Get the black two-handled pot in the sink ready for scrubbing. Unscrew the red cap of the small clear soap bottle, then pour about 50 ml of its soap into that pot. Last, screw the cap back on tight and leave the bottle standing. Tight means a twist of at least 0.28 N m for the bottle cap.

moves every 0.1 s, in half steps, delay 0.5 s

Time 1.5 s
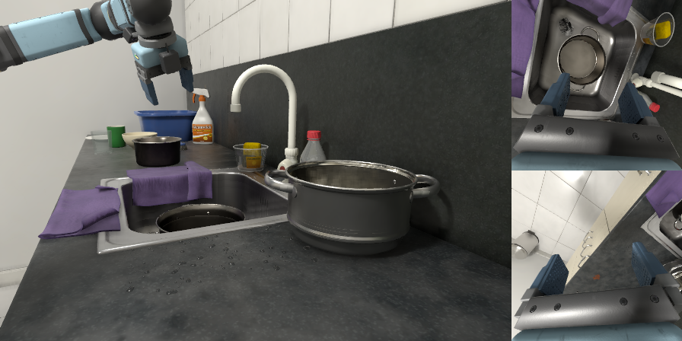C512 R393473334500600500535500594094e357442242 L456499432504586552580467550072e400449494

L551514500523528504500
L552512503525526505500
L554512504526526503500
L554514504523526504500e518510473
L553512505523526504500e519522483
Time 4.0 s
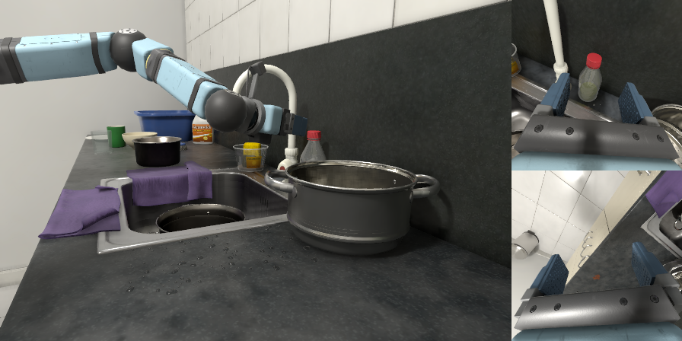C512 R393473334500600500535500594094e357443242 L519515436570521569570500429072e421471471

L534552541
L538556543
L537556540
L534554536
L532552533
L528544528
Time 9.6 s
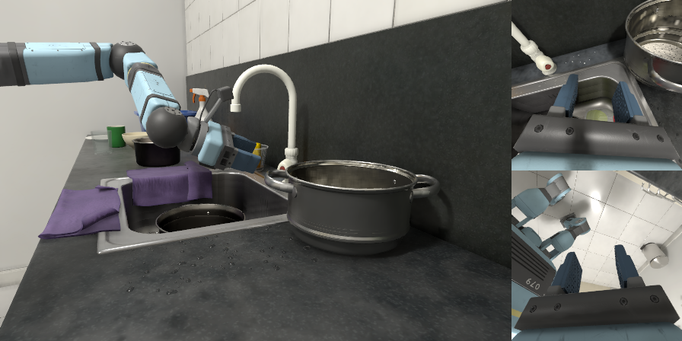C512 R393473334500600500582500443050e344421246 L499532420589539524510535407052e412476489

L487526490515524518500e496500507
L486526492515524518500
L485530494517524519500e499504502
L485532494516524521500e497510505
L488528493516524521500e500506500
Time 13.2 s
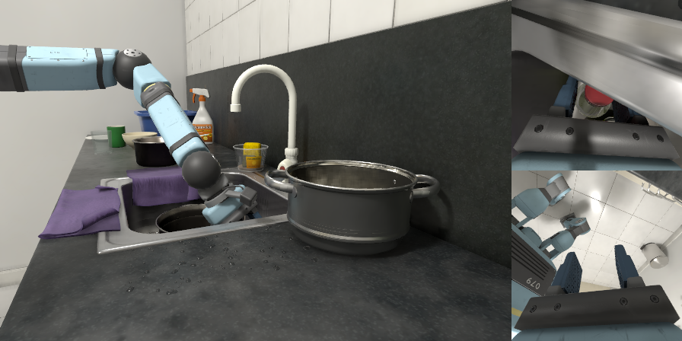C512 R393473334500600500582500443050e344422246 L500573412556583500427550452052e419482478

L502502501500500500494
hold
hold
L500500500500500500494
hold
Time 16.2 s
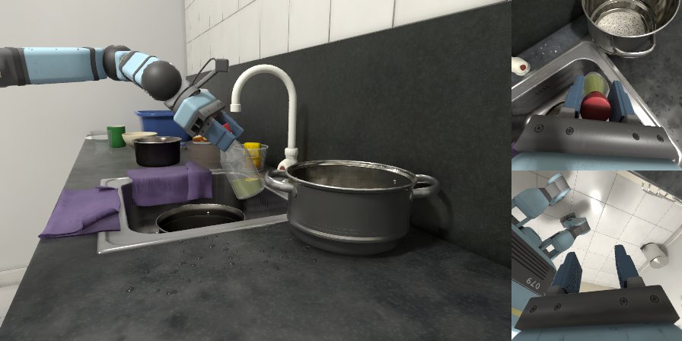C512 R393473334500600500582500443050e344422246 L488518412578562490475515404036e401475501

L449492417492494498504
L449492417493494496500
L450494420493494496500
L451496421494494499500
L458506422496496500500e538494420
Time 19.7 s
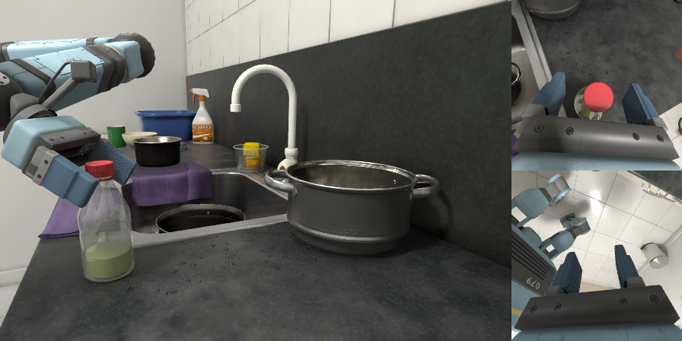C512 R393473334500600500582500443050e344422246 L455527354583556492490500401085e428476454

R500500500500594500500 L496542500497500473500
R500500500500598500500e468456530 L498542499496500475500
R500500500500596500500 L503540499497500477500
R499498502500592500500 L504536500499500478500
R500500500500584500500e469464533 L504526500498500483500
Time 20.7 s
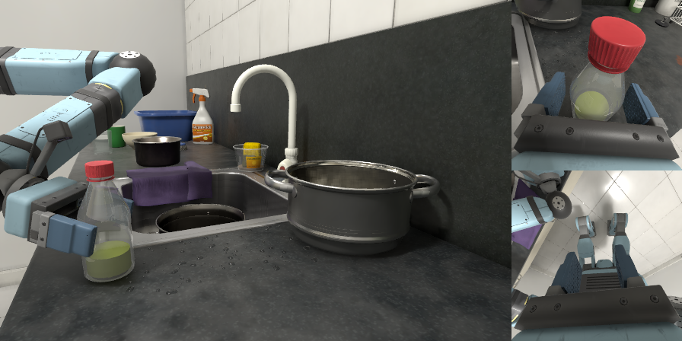C512 R393473334500600500466500406050e333406257 L454542354596525491490500400085e430488446

hold
hold
hold
hold
hold
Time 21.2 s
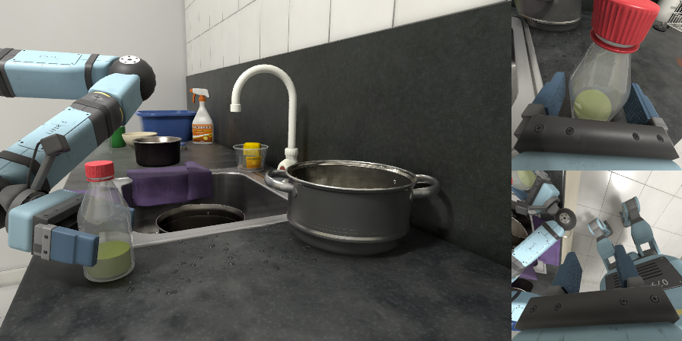C512 R393473334500600500436500423050e329402261 L455544354597521491490500400085e430490445

hold
hold
R500500500500514500500 L500490500e500488496
R500500500500530500500 L500478500500500500495
R499498502500538500500 L497458501
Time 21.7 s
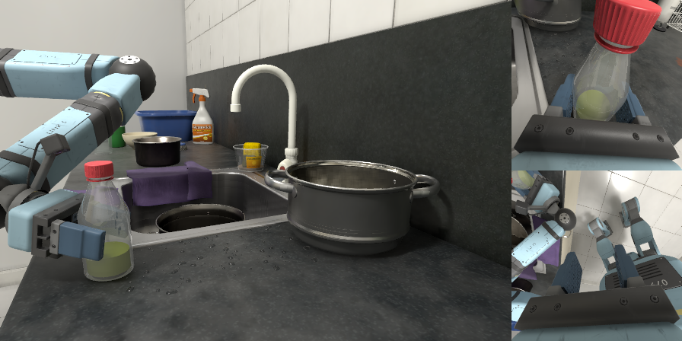C512 R393473334500600500437500423050e329402261 L455544354597521491490500400055e430490445

R499500502500540500500 L496442502
R500500500500538500500 L491432504
R502500501500534500500 L487430506
R513502505500528500500 L485438505e495462516
R528506512500524500500e510498534 L485450505
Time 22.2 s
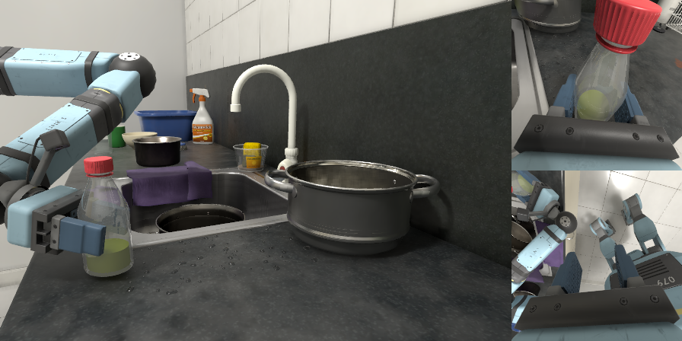C512 R393473334500600500426500433050e328399263 L455541354597521491490500400053e430487446

R552514521500522500500 L491466504
R574518532500522500500 L495478504
R587522537500522500500
R592522537500522500500 L500498500
R591522539501522498500
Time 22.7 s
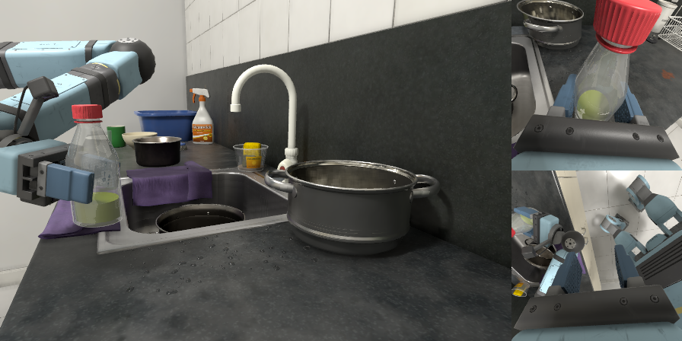C512 R395473334500600500409500458050e326397268 L452525355597521490490500400052e429479450

R589520538501520498500e568552549
R589520538498520499500e578572529
R588524535500522500500e582586518
R578528529501522498500e568580522
R564530526501522498500e553568524
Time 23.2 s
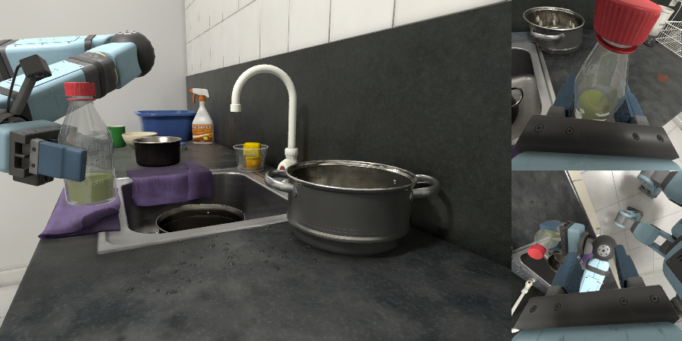C512 R417478344499600500402499481050e343405286 L450520355597521491490500400052e429476451

R545528522501522498500e540556519
R531526514499522497500e525540517
R518520506498522499500e513522514
R510512503500520500500e506508510
R503504502501512498500
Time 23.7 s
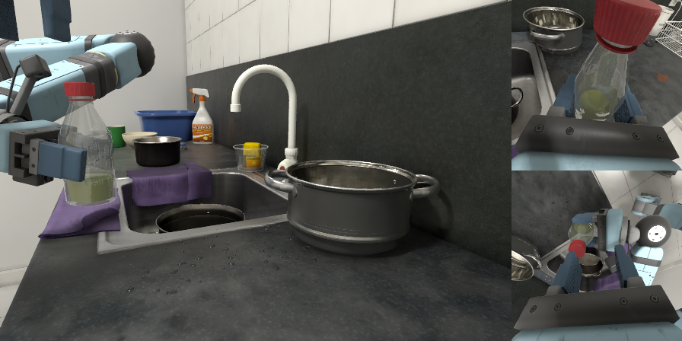C512 R440485353499600500400499501050e363426294 L451520355597521491490500400052e429476451

R500502500
R500500500500500500500
R500500500
R500502500
R500510500
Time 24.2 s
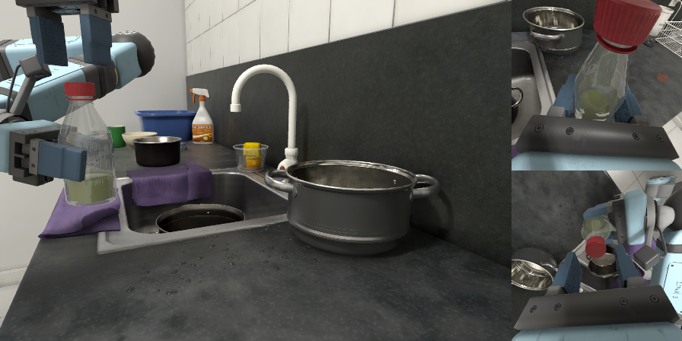C512 R447490356500600500402500520050e367432297 L450520355597521491490500400052e429476451

R501520498
R501528498e511518490
R501532498e515526483
R501526498e512520488
R501518498
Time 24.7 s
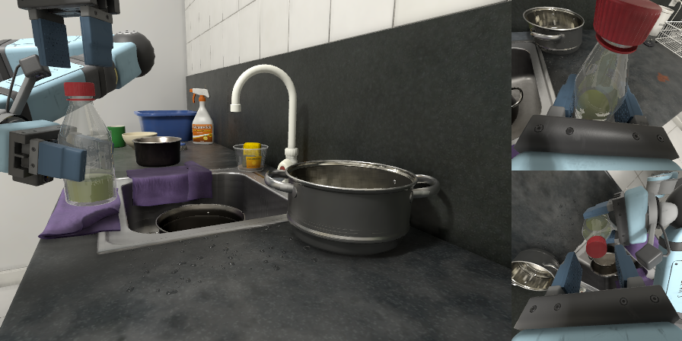C512 R447491356500600500402500522050e367432297 L450520355597521490490500400052e429476451

hold
hold
R500500500500500500475
hold
hold
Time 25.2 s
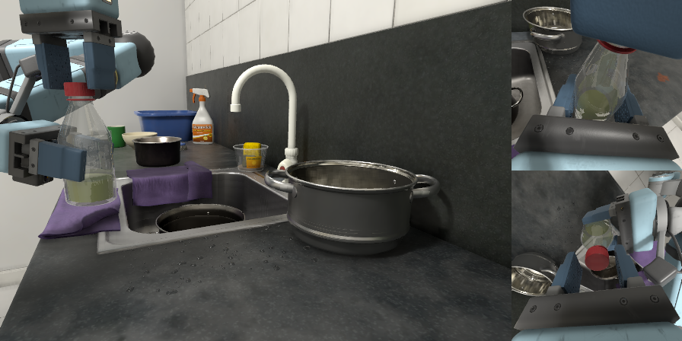C512 R447498355500600500402500522050e369436294 L450520355597521490490500400052e429476451

hold
hold
R500500500500500500492
hold
hold
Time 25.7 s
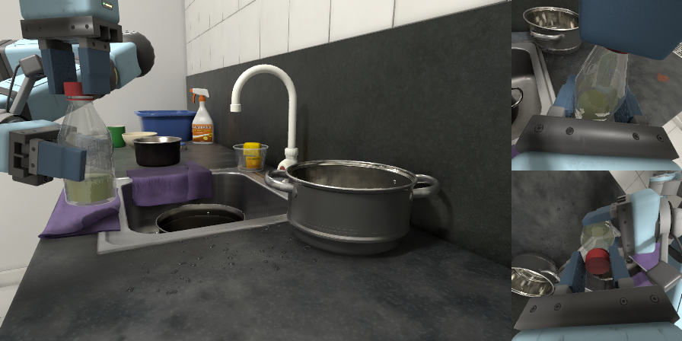C512 R447499355500600500402500522032e369437294 L450520355597521491490500400053e429476451

R500500500500488500500
R500500500500470500500
R499498497500446500500
R500498500500426500500 L498500499500506500500
R500498500500412500500 L500500500
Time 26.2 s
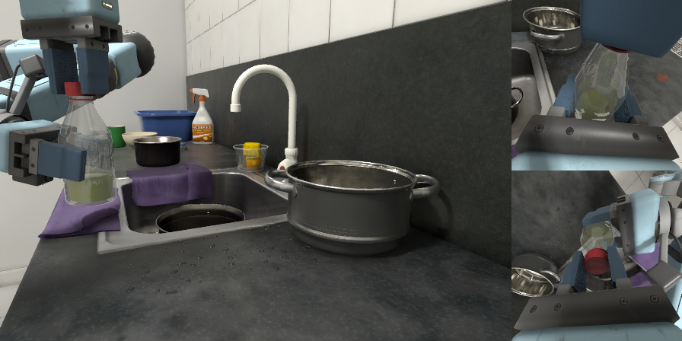C512 R447498356500600500402500522032e369437294 L450520355597521490490500400052e429476451

R500498500500402500500
R500498500500398500500
R500498500498400499500 L500500500
R498498499498400499500
R498498499498398499500
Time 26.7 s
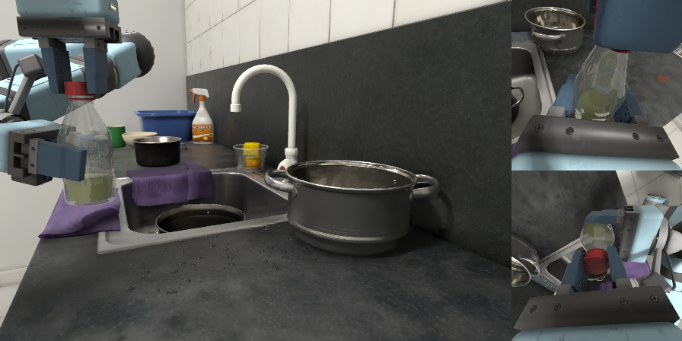C512 R447498355500600500401500485032e370439292 L450520355597521491491500400052e429476451

R501500498497400501500
R501500498497400501500e505512499
R500498500498400499500
R498498499498400499500
R499498497498398499500
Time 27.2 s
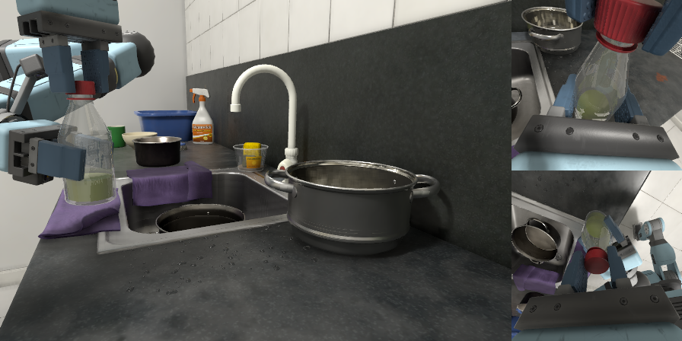C512 R447498356500600501464501407032e373446287 L450519355597520489489499401052e429476451

R501500498498398499500
R501498498497400498500
R501498498499400497500
R501498498499400497500
R501498498498400496500
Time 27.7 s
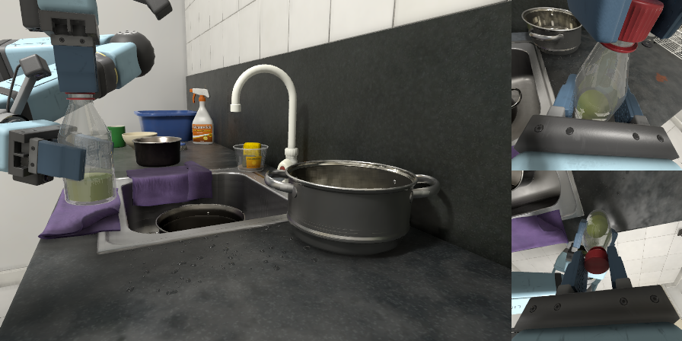C512 R447498356499600501556501417032e375451286 L450519355597520489489499401052e429476451

R501498498498400496500e501504498
R501498498499398497500
R501498498499398497500
R501498498499400497500
R502498501499400497500
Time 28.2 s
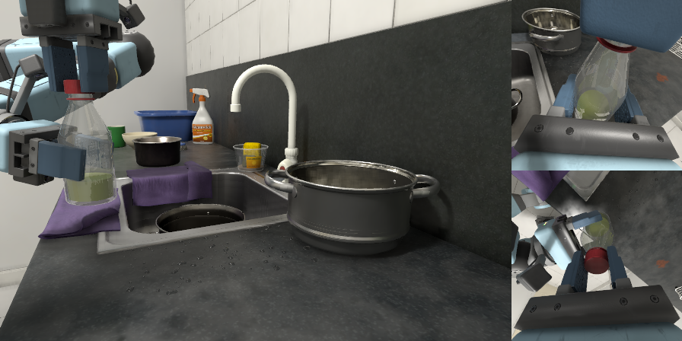C512 R447498356499600501599501489032e376455285 L450519355597520490489500401053e429475451

R502498501499398497500
R500498500499398497500
R500498500501404498500
R500494500500428500500
R500492500500454500500
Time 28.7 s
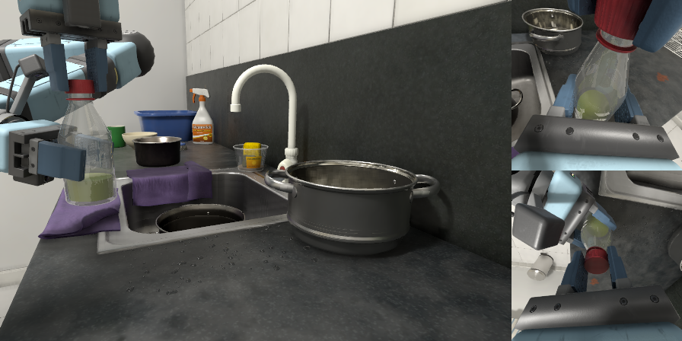C512 R447498355499600500558500582032e377459284 L450520355597520490489501401052e429475451

R499494502500476500500
hold
L500500500500498500500
hold
hold
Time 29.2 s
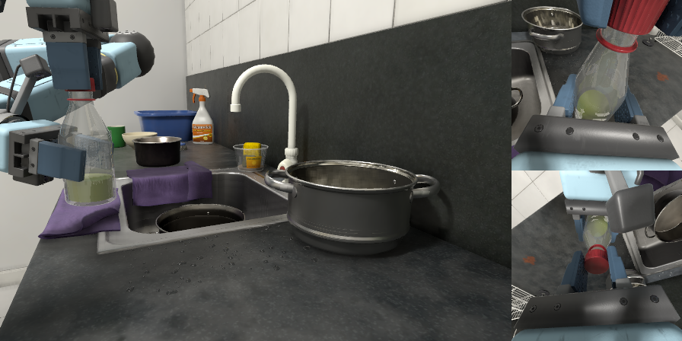C512 R447497355500600500480500598032e378460284 L450520355597521489489500401052e429476451

R500486500
R500474500
R502470501 L500498504495500501500
R502472501 L501500510487500502500
R499480502 L503504518481500505500
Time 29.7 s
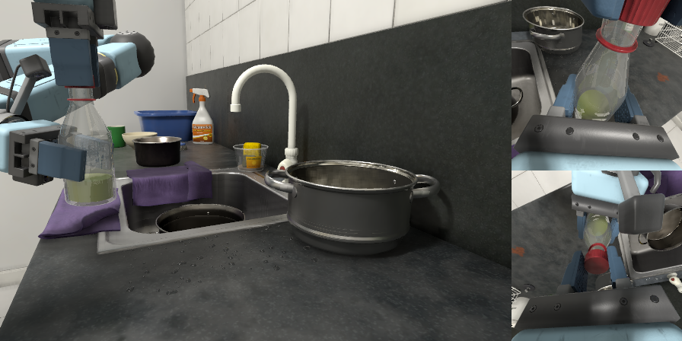C512 R447496355500600500473500596032e378460284 L450520356597521490490500400052e429476451

R499488502 L504506525476500509500
L505508535472500512500
L506514545469500514500
L508518553466500515500
L508520558465500512500e463520587
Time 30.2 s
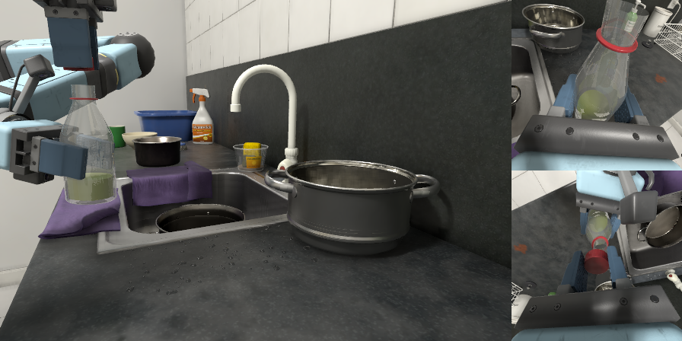C512 R447490355500600500473500596032e377458285 L450520357597521489490495401052e428477453

Re497492501 L509522561467500513500e457518586
L508522562466500515500e451518587
L508524565466500515500
L509526568466500515500
L509526568467500513500
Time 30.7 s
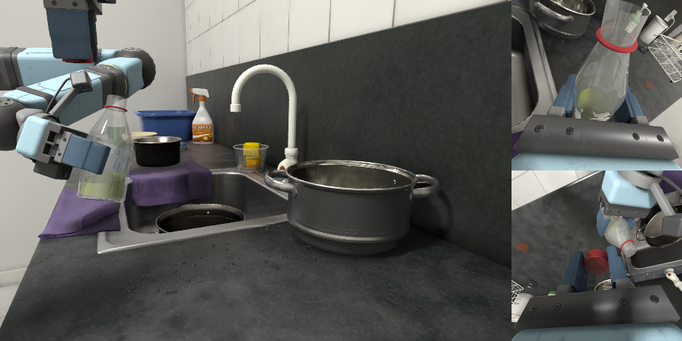C512 R447489356500600500473500596032e377457286 L452523367594529483493467406052e423483471

L507526567467500513500
L508524565466500515500
L509524563466500515500
L510522562466500515500
L510520559465500512500
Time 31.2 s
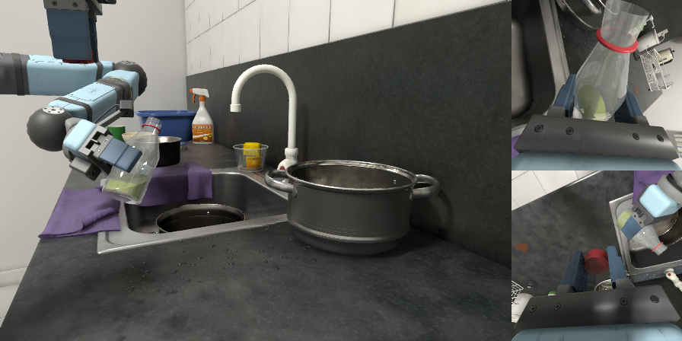C512 R447489356500600500473500596032e377456286 L455530385590534472500437422052e408488495

L507516555465500512500
L506514550466502515500
L505510542466500515500
L505506535466500515500
R501500498 L503502523466500515500
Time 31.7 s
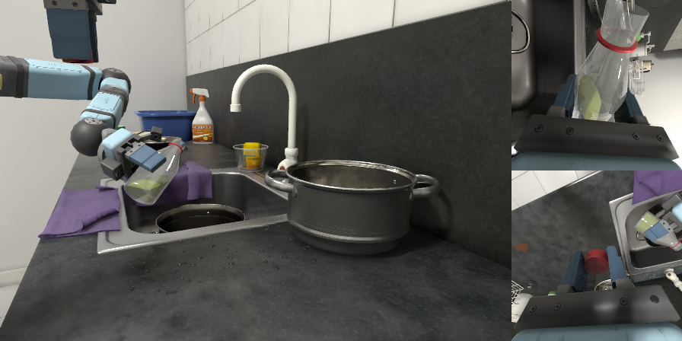C512 R447489356500600500473500596032e377456286 L457537405585535460511414450052e386491515

L501498510467500513500
L499498502467500513500
L500498500469500514500
L500500500481500509500
hold
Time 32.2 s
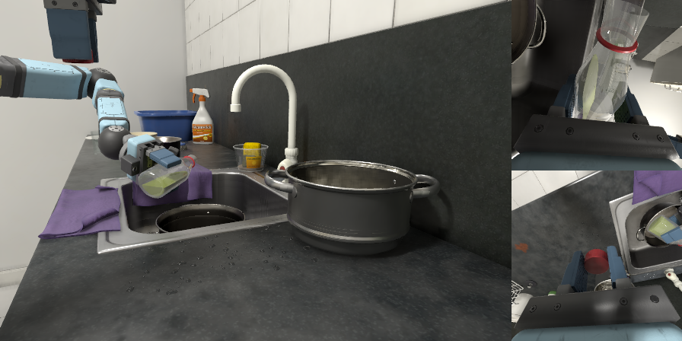C512 R447489356500600500473500596032e377456286 L459540416580531448524405480052e375490522

L499498497498500499500
hold
L500500500
hold
hold
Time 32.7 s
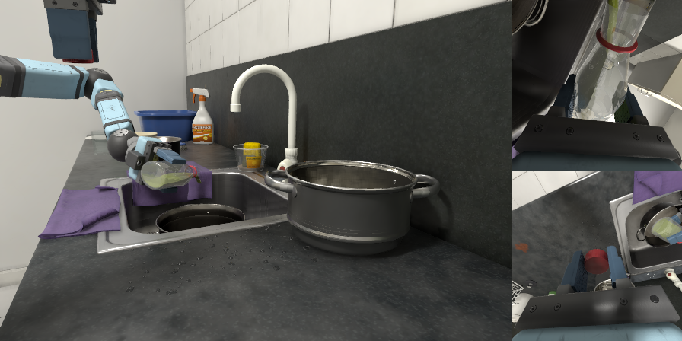C512 R447489356500600500473500596032e377456286 L459540417577525441534406503052e373490522

hold
hold
hold
hold
hold
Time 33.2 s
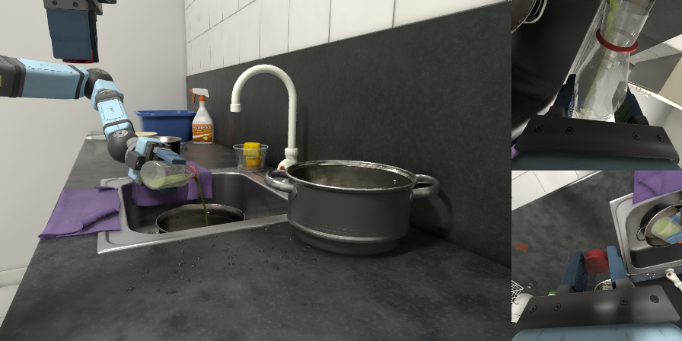C512 R447489356500600500473500596032e377456286 L459540417577525441533406504052e373491522

hold
hold
hold
hold
hold
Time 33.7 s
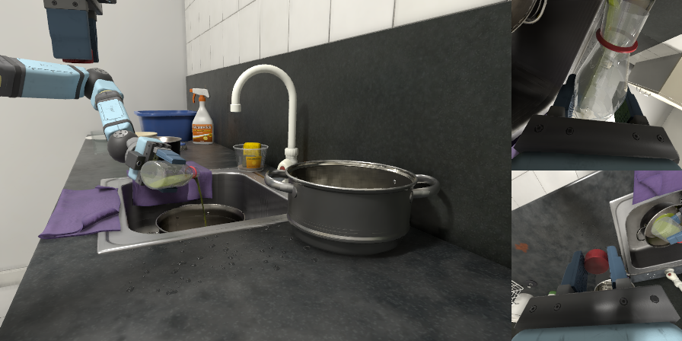C512 R447489356500600500473500596032e377456286 L459540417577525441533406504052e373491522

L500500500503500499500
L500500500515500495500
L500500500528500488500
L500502500534500485500
L500502496534500485500
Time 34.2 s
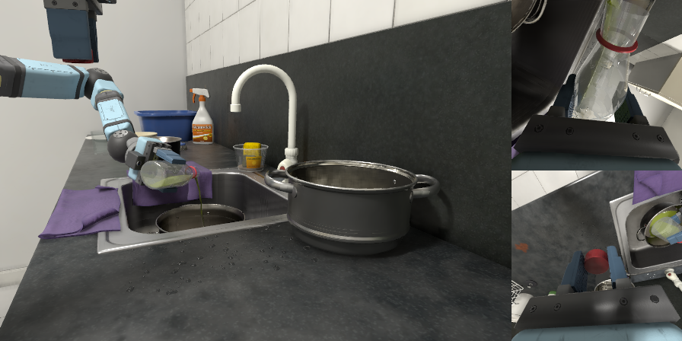C512 R447489356500600500473500596032e377456286 L459540417577525441533406504053e373491522

L498498483533498487500e526498487
L496494467534498485500e538500478
L495490458536500486500e545500475
L493488452536500486500
L494482448534500485500
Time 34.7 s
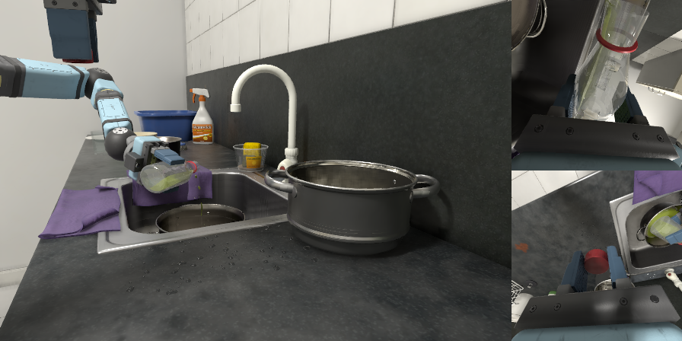C512 R447489356500600500473500596032e377456286 L459540417579529446526404487053e374490522

L493480445534500485500
L491478439533500487500
L492478435533500487500
L490476434534500485500
L490474434534500485500e569488429
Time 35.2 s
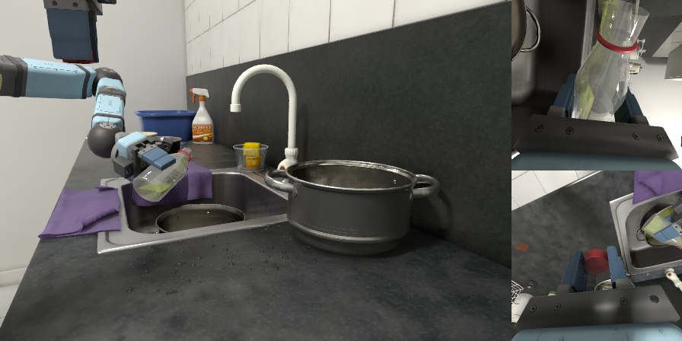C512 R447489356500600500473500596032e377456286 L458538406584534458512413453053e387491514

L491472432534500485500e570480420
L491472432534500485500
L491474432534500485500
L492476435533500487500
L491478439533500487500
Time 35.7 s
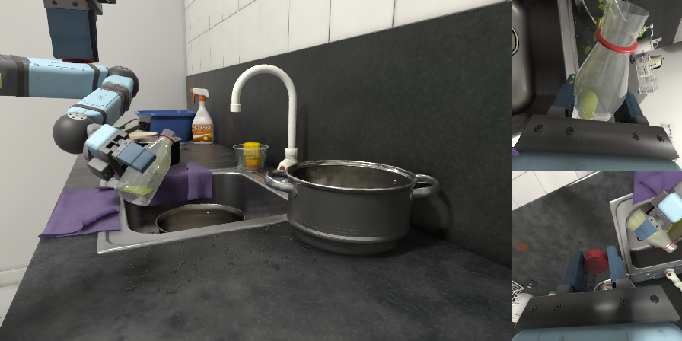C512 R447489356500600500473500596032e377456286 L455531389589534470501432427053e406489497

L492478442534500485500
L492480447534500485500e534470418
L493484452531500486500
L495488460529500487500
R499502502 L497492470525500489500
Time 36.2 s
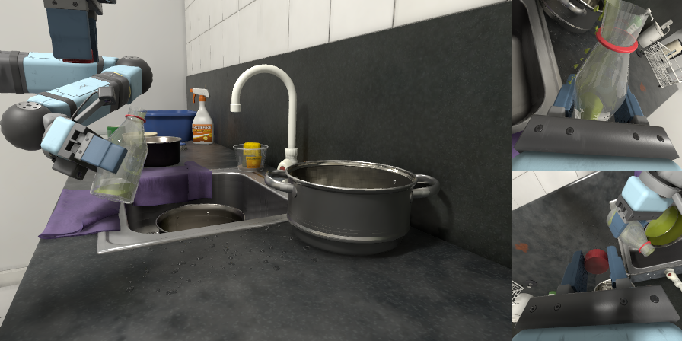C512 R447489356500600500473500596032e377456286 L453524371593530480494460409053e421484474

R499510502 L498496480520500493500
R500518500 L498498487515500495500
R501522498
R500522500
L500500500500500500500
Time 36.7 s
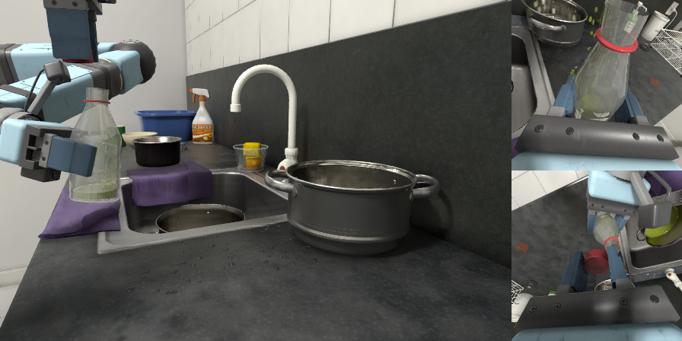C512 R447489355500600500473500596032e377456286 L451520359597523488491488401053e428479457

hold
R500500500
hold
hold
hold
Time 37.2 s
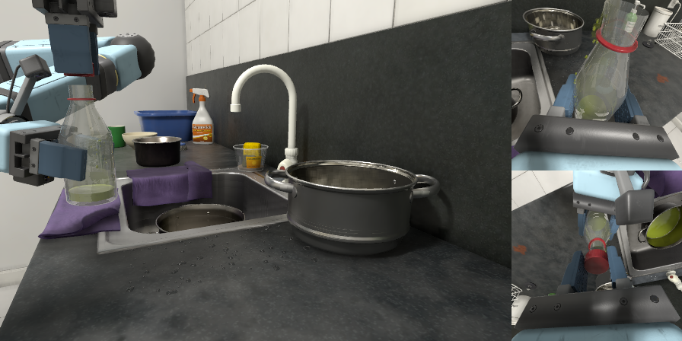C512 R447493356500600500473500596032e377458285 L451520355598520490490499400053e429477451

hold
R500490500
R501482498
R501480498 L500500504495500501500
R500484500 L501500510488500505500
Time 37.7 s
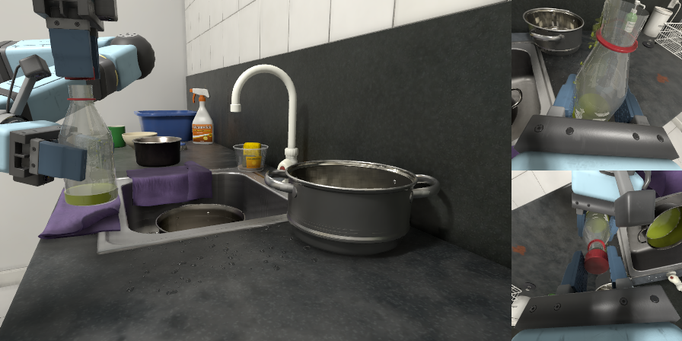C512 R447494356500600500473500596032e377458285 L451520355598520490490500400053e429477451

R500488500 L502502517483500506500
R500492500 L504506525476500509500
R500494500 L505510535472500512500
L505512542469500514500e478514566
L507516548464500514500
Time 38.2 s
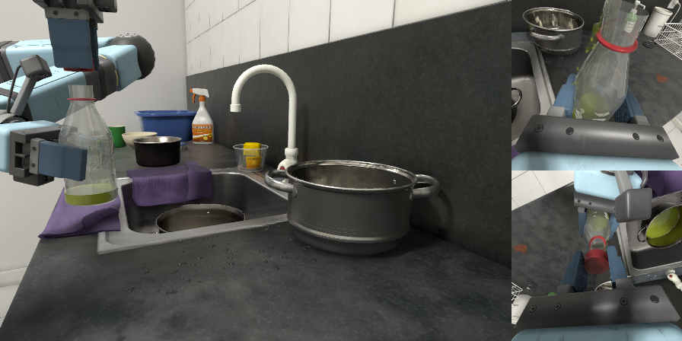C512 R447491355500600500473500596032e377457285 L451520356597520490490498400053e429477452

L508520553464500514500
L508522558466500515500
L509522561467502513500
L508524562467502513500
L509524563466500515500
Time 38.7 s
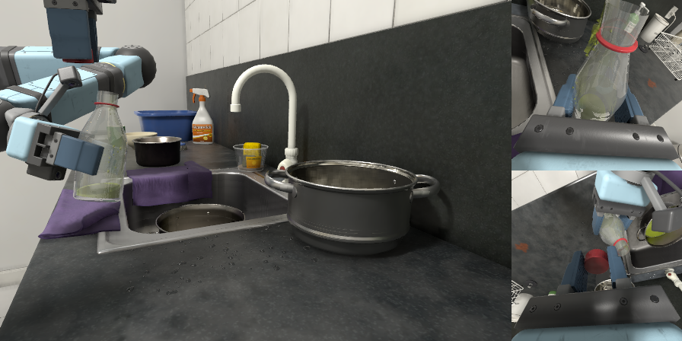C512 R447489355500600500473500596032e377456286 L452522365595528484492470405053e423483470

L509524563466500515500
L508526565466500515500
L507524564466500515500
L508522562467500513500
L509522561467500513500
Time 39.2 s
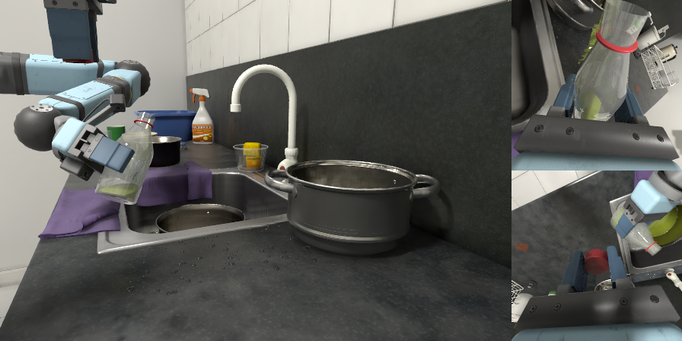C512 R447489355500600500473500596032e377456286 L454528380591533474497442418053e412488489

L508520558466500515500
L507518555466500515500
L506516552466500515500
L508512546464500514500
L506508541466500515500
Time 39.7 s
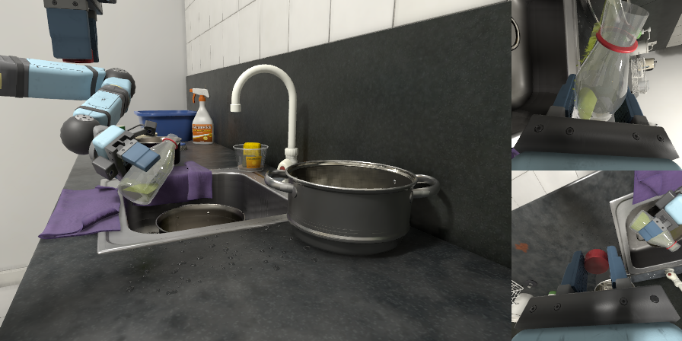C512 R447489355500600500473500596032e377456286 L456534397586535463507419441053e394492508

L503506530466500515500
L502502520467500513500
L499500509467500513500
L501498503467500513500
L500498500479500508500
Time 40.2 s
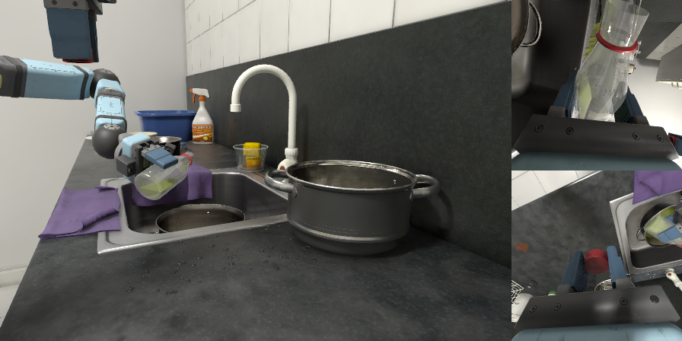C512 R447489355500600500473500596032e377456286 L459539413581532450521406474053e377491520

hold
hold
hold
hold
L501500498503500499500
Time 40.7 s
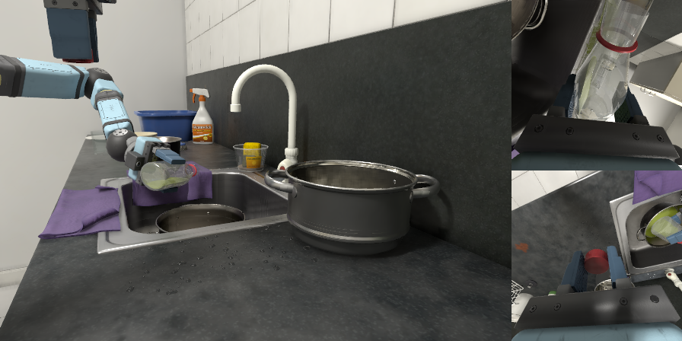C512 R447489355500600500473500596032e377456286 L459540417577525442533406504053e373490522

L500500500515500495500
L500500500528500488500
L500500493534500485500
L498500483534498485500
L497498473534498485500e532502484
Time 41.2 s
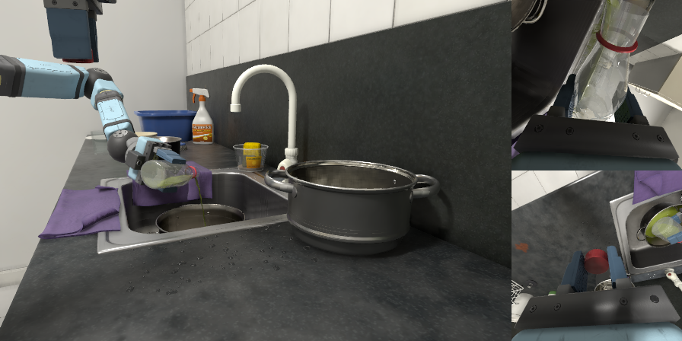C512 R447489355500600500473500596032e377456286 L459540417577525441533406504053e373490522

L495494465536500486500e540496479
L496486456536500486500e546500473
L493484449533500487500
L492484447533500487500
L492480442534500485500
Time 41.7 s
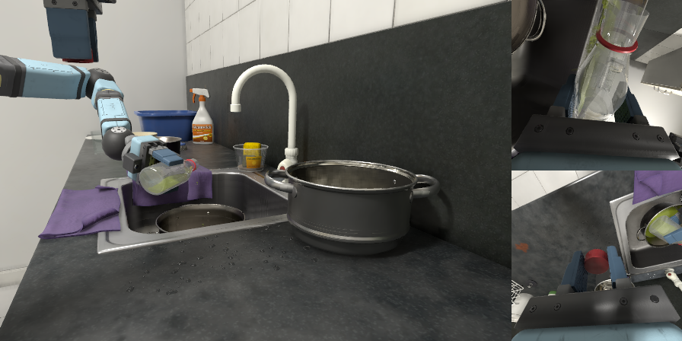C512 R447489355500600500473500596032e377456286 L459540414581531450522405478053e378491520

L493478440534500485500
L492476438534500485500
L491474437534500485500
L490474434534500485500e568488427
L492474435534500485500e566482423
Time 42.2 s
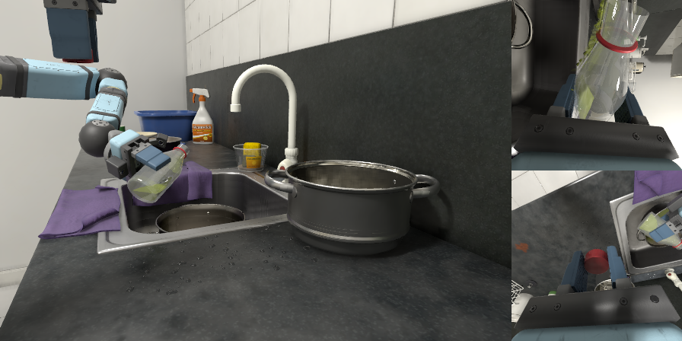C512 R447489355500600500473500596032e377456286 L457536403584535459512414451053e389491513

L492476435534500485500e562482418
L491476437533500487500
L491476439533500487500
L494480443534500485500
L493480445534500485500
